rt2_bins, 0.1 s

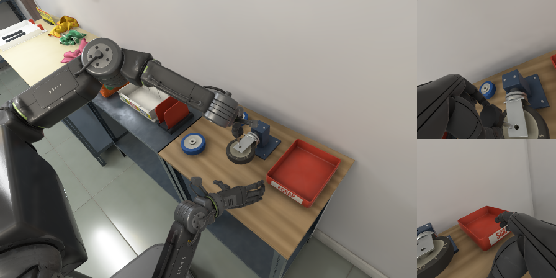R 519 -101 96, 63 56 -54, 70 -71 7, 81, tips 12 -31 89, 18 110 90, 3 111 91, -11 111 88, -26 105 69. L 607 -5 186, 1 0 -100, -79 -61 -1, 20, tips 11 -17 104, 13 -60 105, 5 -38 53, -8 -36 47, -19 -35 43. Base. Camera 295 -407 741, 30 59 -75, 79 -59 -15

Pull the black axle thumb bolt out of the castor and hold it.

0 128 128 128 128 128 128 0 128 128 128 128 128 128 128 128 128 128 128 128 128 128 128 128 128 128 128 128 128 241 128 128 128 128 128 128 128 128 128 128 128 128 128 128 128 128 128 128
